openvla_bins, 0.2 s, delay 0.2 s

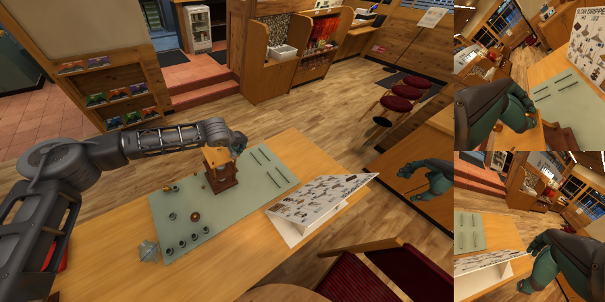R 529 100 436, 0 62 78, 32 -74 59, 62, tips 15 8 125, 23 85 126, 6 85 126, -10 41 66. L 42 7 652, -6 56 83, -73 54 -42, 10, tips 14 -32 124, 23 -53 125, 6 -59 125, -10 -43 56. Head 13 52. Camera 815, 0 -62 -78

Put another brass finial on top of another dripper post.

128 128 128 128 128 128 164 128 128 128 128 128 128 128 128 128 128 128 128 128 115 112 128 128 128 96 128 133 128 128 115 128 128 121 128 128 129 132 128 128
